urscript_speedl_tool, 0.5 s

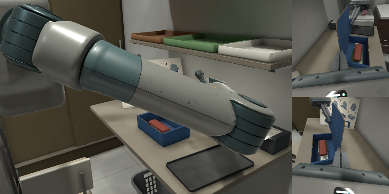R 178 413 950, -15 58 80, 98 0 18, 2. L 43 413 1172, 65 58 -49, -60 -1 -80, 2. Base. Camera 581, -2 35 94, 100 5 0

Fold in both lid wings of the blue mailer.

speedl(in_tool([0.002, -0.024, 0.002, -0.55, 0.02, 0.34]), a=5) # right
rq_move(246) # right
speedl(in_tool([0.001, 0.023, 0.002, 0.56, 0.02, -0.34]), a=5) # left
rq_move(246) # left
set_base([0.000, 0.000, 0.000])
